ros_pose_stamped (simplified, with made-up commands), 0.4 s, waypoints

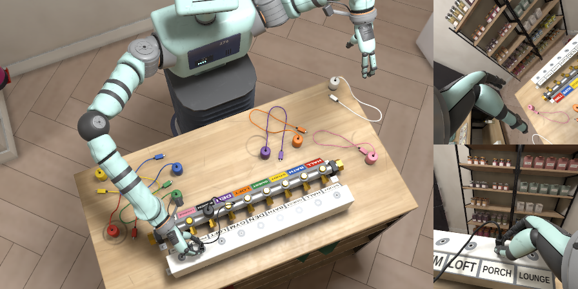R 673 -279 128, 30 63 -71, 95 -24 18, 5, tips 14 27 104, 14 50 105, 6 38 53. L 441 289 490, 0 0 -100, -100 0 0, 81, tips 13 10 103, 18 -89 104, 3 -90 105. Base. Camera 969 -275 1572, -38 11 -92, 37 93 -4
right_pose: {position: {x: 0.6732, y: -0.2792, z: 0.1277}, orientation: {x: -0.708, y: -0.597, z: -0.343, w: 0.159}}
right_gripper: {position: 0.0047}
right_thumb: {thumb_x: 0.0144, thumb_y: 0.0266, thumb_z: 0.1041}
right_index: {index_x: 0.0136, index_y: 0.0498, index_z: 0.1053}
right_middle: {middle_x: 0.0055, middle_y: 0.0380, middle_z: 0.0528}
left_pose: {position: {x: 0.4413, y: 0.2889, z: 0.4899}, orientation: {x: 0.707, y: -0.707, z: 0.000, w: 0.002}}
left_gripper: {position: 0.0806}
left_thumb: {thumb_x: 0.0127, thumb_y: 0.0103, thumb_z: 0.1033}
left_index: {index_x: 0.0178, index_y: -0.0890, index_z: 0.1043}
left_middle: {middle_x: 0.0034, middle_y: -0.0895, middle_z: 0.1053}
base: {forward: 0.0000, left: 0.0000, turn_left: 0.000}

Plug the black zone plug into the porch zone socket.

right_pose: {position: {x: 0.6739, y: -0.2777, z: 0.1251}, orientation: {x: -0.745, y: -0.617, z: -0.241, w: 0.078}}
right_gripper: {position: 0.0000}
right_thumb: {thumb_x: 0.0135, thumb_y: 0.0439, thumb_z: 0.0981}
right_index: {index_x: 0.0162, index_y: 0.0327, index_z: 0.0982}
right_middle: {middle_x: 0.0054, middle_y: 0.0376, middle_z: 0.0529}
left_pose: {position: {x: 0.4419, y: 0.2893, z: 0.4897}, orientation: {x: 0.707, y: -0.707, z: 0.000, w: 0.002}}
base: {forward: -0.0001, left: -0.0002, turn_left: 0.000}
